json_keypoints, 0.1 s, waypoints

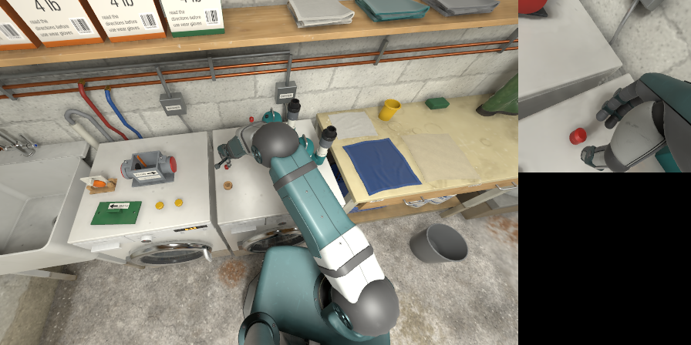R 513 492 73, 0 -1 -100, 69 72 -1, 37, tips 15 21 124, 21 73 125, 4 73 125. Base. Head 15 58. Camera 7 192 879, 51 14 -85, 26 -97 0
{"arm": {"points": [513.5, 492.8, 193.0, 493.6, 471.4, 73.2, 533.0, 512.6, 72.8], "thumb": [15.3, 20.6, 124.4], "index": [21.0, 72.6, 125.4], "middle": [4.0, 72.6, 125.4]}, "base": [0.0, 0.0, 0.000], "head": [0.262, 1.012]}

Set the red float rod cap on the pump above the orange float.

{"arm": {"points": [510.1, 496.7, 183.9, 490.9, 476.0, 63.9, 530.0, 516.9, 63.9], "thumb": [15.5, 20.2, 124.4], "index": [21.0, 72.3, 125.4], "middle": [4.0, 72.6, 125.5]}, "head": [0.260, 1.010]}
